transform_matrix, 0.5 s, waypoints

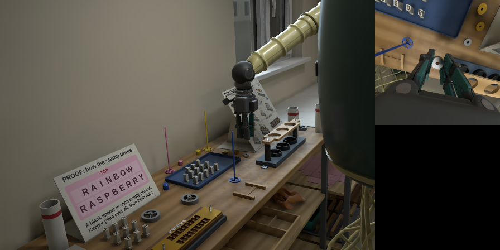R 491 -454 146, 0 1 -100, -22 -97 -1, 23. Camera 140 784 558, 42 -87 -27, -91 -41 -8
matrix: 0.975 -0.223 0.003 0.491 -0.223 -0.975 0.007 -0.454 0.001 -0.007 -1.000 0.146; gripper: 0.023

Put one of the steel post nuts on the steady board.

matrix: 0.977 -0.215 0.000 0.443 -0.215 -0.977 -0.005 -0.501 0.001 0.005 -1.000 0.150; gripper: 0.014
